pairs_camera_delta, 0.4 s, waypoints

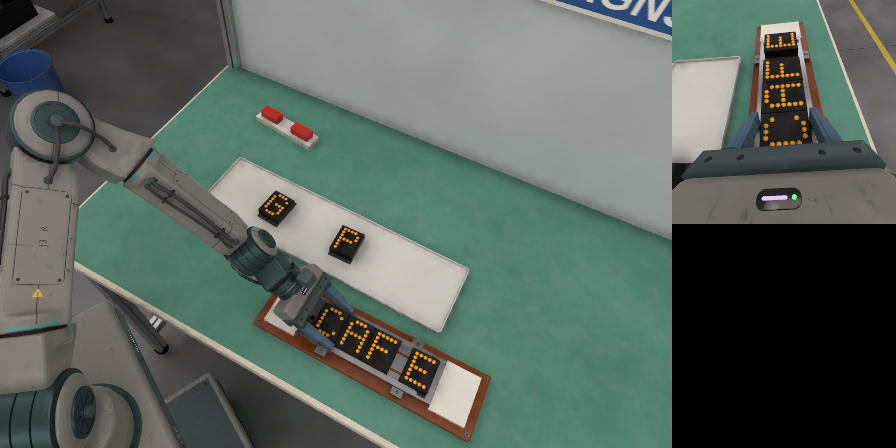R 2 196 891, 67 66 34, -47 73 -50, 72. Base. Camera 900, 4 -54 -84

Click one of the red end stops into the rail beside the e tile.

position x=+0 y=-11 z=-11 rotation rx=+0.0 ry=-0.3 rz=-0.4 | base forward=+0 left=+0 turn_left=+0.0
